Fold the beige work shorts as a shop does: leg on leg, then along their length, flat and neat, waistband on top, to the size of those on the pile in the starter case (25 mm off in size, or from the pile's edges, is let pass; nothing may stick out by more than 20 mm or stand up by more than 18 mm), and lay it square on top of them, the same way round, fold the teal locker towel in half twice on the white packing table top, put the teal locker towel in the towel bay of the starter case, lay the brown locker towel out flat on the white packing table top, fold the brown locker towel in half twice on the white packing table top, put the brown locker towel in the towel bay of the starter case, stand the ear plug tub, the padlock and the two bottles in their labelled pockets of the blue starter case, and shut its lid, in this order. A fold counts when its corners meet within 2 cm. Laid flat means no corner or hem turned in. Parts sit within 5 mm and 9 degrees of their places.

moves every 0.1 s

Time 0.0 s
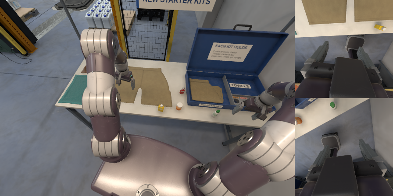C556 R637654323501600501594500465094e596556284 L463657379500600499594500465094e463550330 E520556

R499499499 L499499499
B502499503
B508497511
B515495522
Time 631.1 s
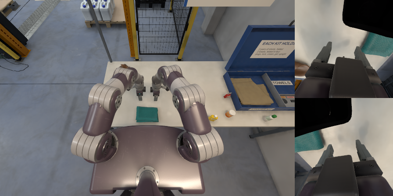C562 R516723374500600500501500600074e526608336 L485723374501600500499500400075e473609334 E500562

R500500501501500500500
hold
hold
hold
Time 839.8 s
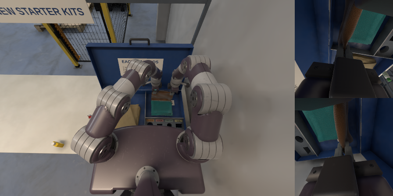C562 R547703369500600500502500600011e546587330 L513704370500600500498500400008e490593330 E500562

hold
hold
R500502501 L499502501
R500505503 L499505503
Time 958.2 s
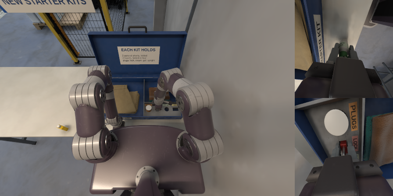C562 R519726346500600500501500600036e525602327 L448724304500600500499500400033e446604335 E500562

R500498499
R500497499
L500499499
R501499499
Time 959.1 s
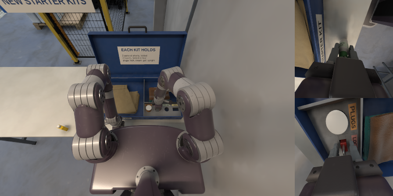C562 R519723346500600500501500600036e525599326 L448721304500600500499500400033e446601334 E500562

R501480499 L501478499
R500478499 L500478499
R500478499 L500478499
R500479499 L500478499
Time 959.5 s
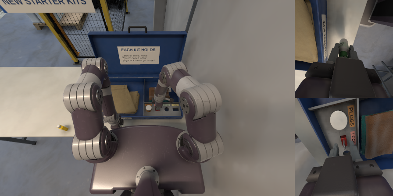C562 R519714346500600500501500600036e526590325 L448711304500600500499500400033e446590333 E500562

R501480500500500499503 L501479499
R504482503 L503480500
R508483505 L506482503
R513484510 L513482507
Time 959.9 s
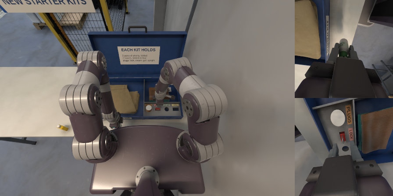C562 R521706347501600500501500600039e528583323 L449703305500600500499500400033e448580331 E500562

R517485514 L520482510
R521486518 L526483514
R524486521500500500503 L530484517
R524487523 L533486518
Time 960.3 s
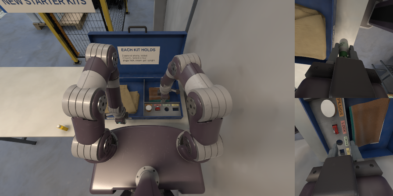C562 R529700355500600500501500600042e534580325 L459696311500600500499500400033e463570326 E500562

R523488523500500500500 L534489519
R521489523 L532494518
R519489521 L531497517
R517489520 L531499516
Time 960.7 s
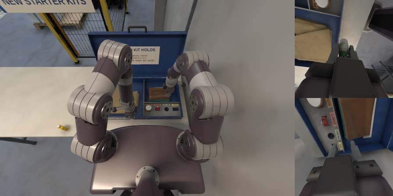C562 R539695365500600500501500600042e541579327 L474693319500600500499500400033e475565321 E500562

R515490520 L530499516
R513491519 L531499517
R512491518 L532499518
R511491519 L533499518
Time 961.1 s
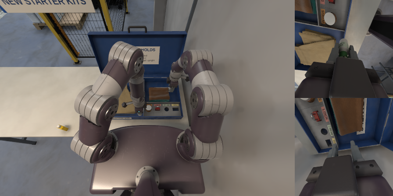C562 R545691374500600500501500600042e545580330 L487693327500600500499500400033e483566319 E500562

R511493518 L533499517
R509494516 L534499516
R508494515 L534499515
R507495512 L532498514
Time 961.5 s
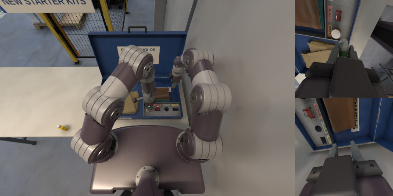C562 R549688382500600500501500600042e547582332 L502693334499600500499500400033e490568317 E500562

R505496510 L531499512
R502497506 L531499511
L530499510
L529499507
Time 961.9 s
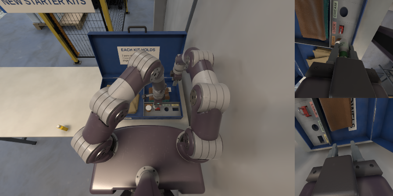C562 R551688385500600500501500600042e548583333 L516693339499600500499500400033e497572316 E500562

L528499506
L529502505
L530506504
L528511504
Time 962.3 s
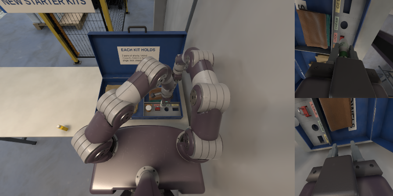C562 R551688385500600500501500600042e548583333 L530694342499600500499500400033e503578315 E500562

L526514503
L521516502
L514517501
L507517500
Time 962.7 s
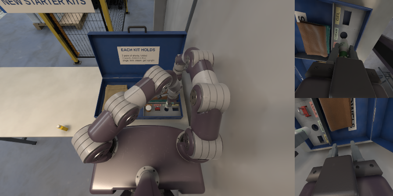C562 R551688385500600500501500600042e548583333 L539702343499600500499500400033e508588315 E500562

L502517499
L500517499
L500517500
L499517499
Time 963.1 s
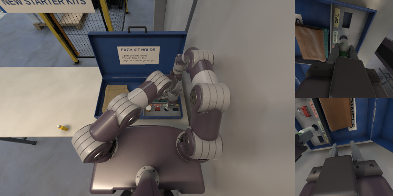C562 R551688385500600500501500600042e548583333 L540710343500600500499500400033e509596315 E500562

L499515499
L499509499
hold
L499499499
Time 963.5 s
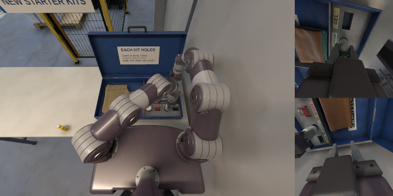C562 R551688385500600500501500600042e548583333 L540714343500600500499500400033e509600316 E500562

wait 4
R498498499 L498498499
hold
hold
R499499499
L499499499
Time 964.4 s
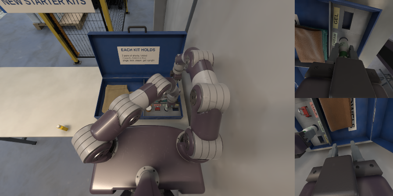C562 R551687385500600500501500600042e548583333 L540714344500600500499500400033e509600316 E500562

L498500499
R499499499 L497501500
L497501500
L498502499
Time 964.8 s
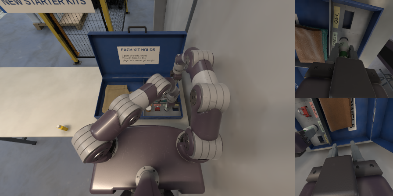C562 R550688385500600500501500600042e548583333 L539715344500600500499500400033e509600316 E500562

L499504499
L499504499
L499504499
L499504499
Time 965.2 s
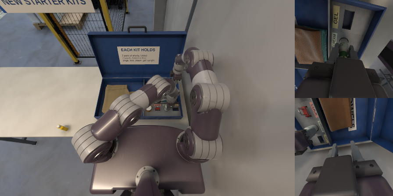C562 R550688385500600500501500600042e548583333 L539718344500600500499500400033e509602316 E500562

L499503499
L499501499
hold
hold
L499500499
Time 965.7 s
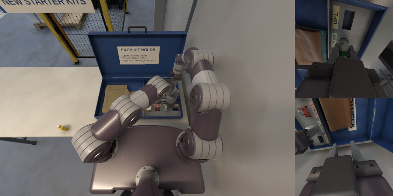C562 R550688385500600500501500600042e548583333 L539718344500600500499500400033e509604316 E500562

L499502499
L499504499
L500504499
L500504499
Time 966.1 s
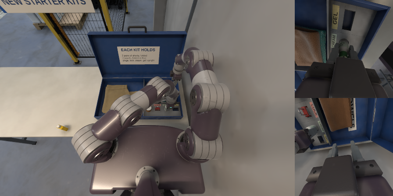C562 R551688385500600500501500600042e548583333 L539720344500600500499500400033e509605316 E500562

L499505499
L499504499
L499502499
hold
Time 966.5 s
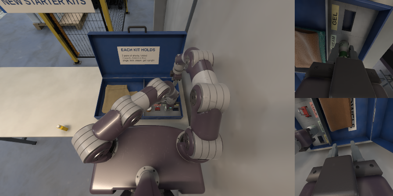C562 R550688385500600500501500600042e548583333 L539722344500600500499500400033e509608316 E500562

hold
L499499499
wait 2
L499500499
L499501499
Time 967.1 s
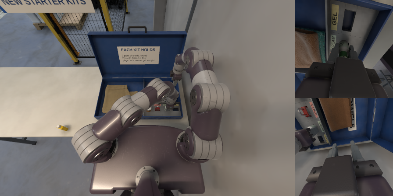C562 R550688385500600500501500600042e548583333 L539723344500600500499500400033e509608316 E500562

L499501499
hold
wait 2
L499499499
L499500499
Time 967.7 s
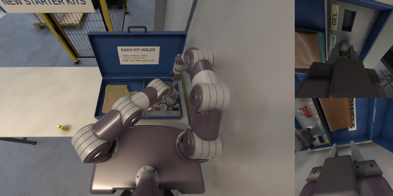C562 R550688385500600500501500600042e548583333 L539723344500600500499500400033e509609316 E500562

hold
hold
L499499499
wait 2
L499500499
hold
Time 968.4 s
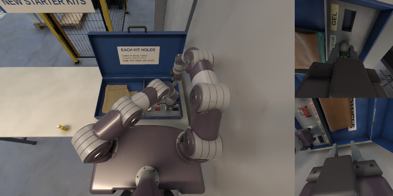C562 R551688385500600500501500600042e548583333 L539724344500600500499500400033e509609316 E500562

L499500499
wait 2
L499500499500500500511
L499499499500500500517
L499497499
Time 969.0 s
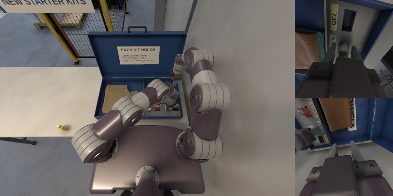C562 R551688385500600500501500600042e548583333 L539724344500600500499500400050e509609316 E500562

L499497499
hold
L499498499
hold
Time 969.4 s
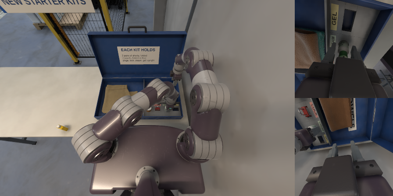C562 R551688385500600500501500600042e548583333 L539723344500600500499500400050e509609316 E500562

hold
L499490499
L499481499
L499476499
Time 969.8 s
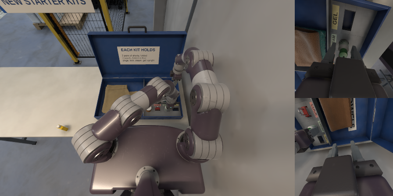C562 R550688385500600500501500600042e548583333 L539719344500600500499500400050e509604316 E500562

L499475499
L499474499
L498475499
L495477499
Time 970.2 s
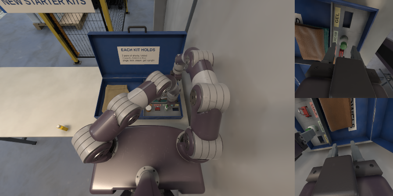C562 R551688385500600500501500600042e548583333 L539710344500600500499500400050e508594316 E500562

R498499498 L490478499
L480479500
L469480500
R498499498 L461483500
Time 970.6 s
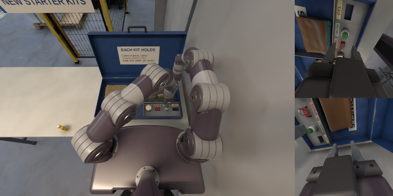C562 R550688385500600500501500600042e548583333 L531700344500600500499500400050e503583316 E500562

L457485501
R496499496500501500500 L456489501
R492499492500502500500 L457493500
R487500487500503500500 L458496500
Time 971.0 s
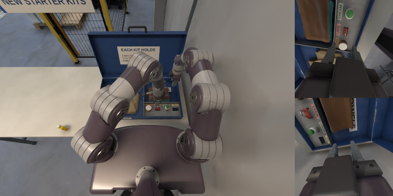C562 R549688383500600500502500600042e547582332 L513695345501600500499500400050e494574319 E500562

R482501482500504500500 L459497500
R476502478500504500500 L458496500
R472502476500503500500 L458496500
R470503474500503500500 L458497500
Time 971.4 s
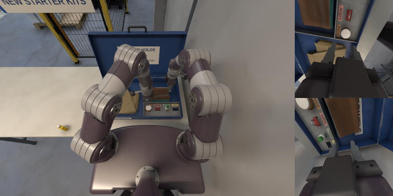C562 R539689375500600500508500600042e541578329 L495693345501600500499500400050e483570323 E500562

R470503473500504500500 L458498500
R470503474500505500500 L457498500
R470503475499505500503 L458498501
R468504475499505500500 L458498501
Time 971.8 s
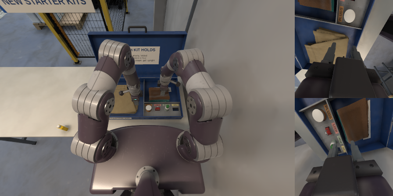C562 R526691364501600500515500599045e533576325 L478692346501600500499500400050e471568326 E500562

R466504474500506500500 L458498500
R464504473500506501500 L459499500
R463505473500506501500 L460498500
R464505474500506500500 L462498500
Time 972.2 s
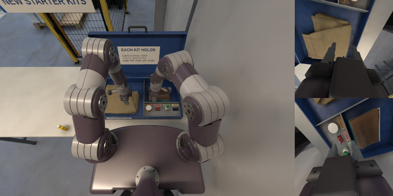C562 R510693353501600501524499597045e523575320 L460692346501600500499500400050e458566328 E500562

R463505474499506500500 L463499500
R463505474499505501500 L464500500
R464505475500505501500 L465499500
R465505475500505501500 L468499500
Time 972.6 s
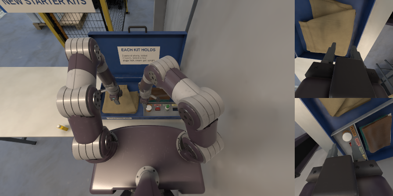C562 R494696342501600500532499595045e511576315 L445691347501600500499500400050e446566328 E500562

R467505477500504501500 L470499500
R468505479500504501500 L472500499
R470504480500504501500 L475500499
R473503482499503501500 L478499500
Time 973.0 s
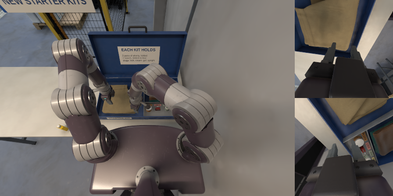C562 R480698333501600501538499593045e502579309 L433692347501600500499500400050e437567327 E500562

R478503484499502501500 L482499500
R487501491 L490499500
hold
hold
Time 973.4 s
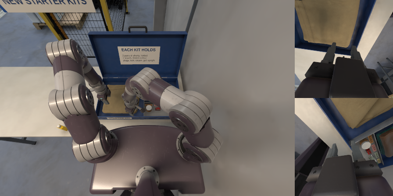C562 R474699329500600500539500592045e499580306 L427692347501600500499500400050e434567326 E500562

hold
hold
hold
R501500499 L501499498
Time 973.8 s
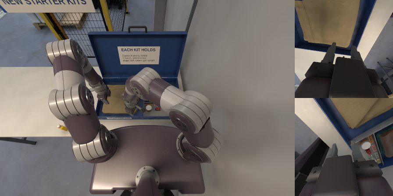C562 R473699329500600500539500592045e498580306 L427692347501600500499500400050e433567326 E500562

R502500499 L502499498
hold
hold
hold
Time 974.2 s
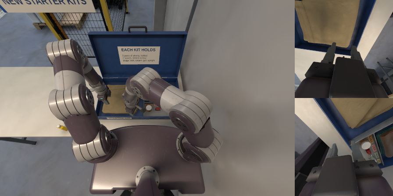C562 R474699329500600500539500592045e498580306 L428692347501600500499500400050e433567326 E500562

hold
B500501500
B499506500
B498513500
L499499499 B497520500
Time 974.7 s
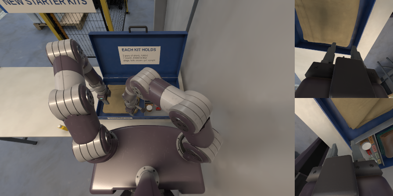C562 R473699329500600500539500592045e497580306 L427691347500600500499500400050e432567326 E500562

B495527500
B494533500
B494539501
B493545501
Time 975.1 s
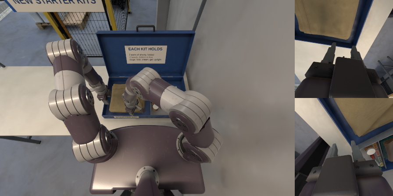C562 R473699329500600500539500592045e498580306 L427691347500600500499500400050e433567326 E500562

B492549500
B491554500
B490557501
B490561501
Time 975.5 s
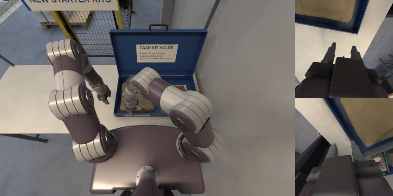C562 R474699328500600500539500592045e498580306 L427692347501600500499500400050e433567326 E500562

B490563500
B489565500
B489567501
B489566501
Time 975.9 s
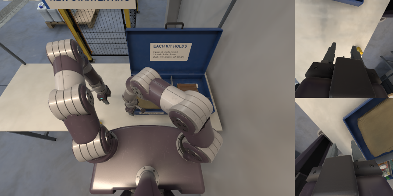C562 R474699329500600500539500592045e498580306 L427692347501600500499500400050e433567326 E500562

B489565501
B490564500
B490563500
B490560501
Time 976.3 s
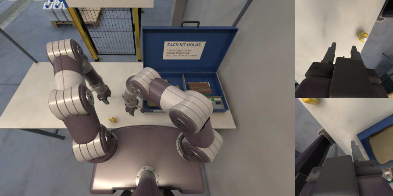C562 R474699329500600500539500592045e499580307 L428692347501600500499500400050e434567326 E500562

B491557501
B491553500
B492548500
B493543500
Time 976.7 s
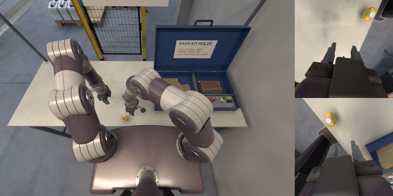C562 R475699329500600500539500592045e500580307 L428692347501600500499500400050e435567327 E500562

L503499499500500501500 B494538501
B495531501
B496525500
B497519500
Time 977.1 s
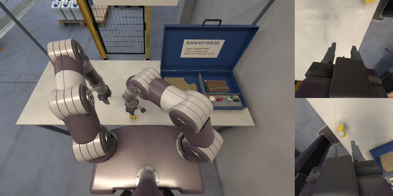C562 R475699329500600500539500592045e500580307 L429692347500600500499500400050e435567327 E500562

B498512500
hold
hold
hold
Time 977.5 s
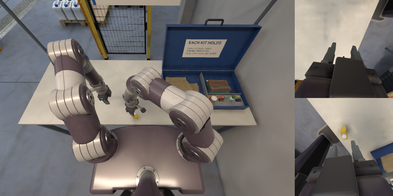C562 R474699329500600500539500592045e499580307 L428692347500600500499500400050e435567327 E500562

hold
L499499499
hold
L500499499
